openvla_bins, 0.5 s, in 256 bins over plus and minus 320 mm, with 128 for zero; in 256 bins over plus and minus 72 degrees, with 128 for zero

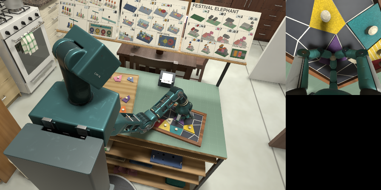R 242 156 1207, -8 70 71, -100 -10 -1, 12, tips 0 -14 136, 11 6 135, -13 7 136. Base. Camera 965, 8 -70 -71

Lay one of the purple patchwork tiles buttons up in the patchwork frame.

128 128 128 128 128 128 39 128 125 129 131 130 129 125 130 129 128 128 128
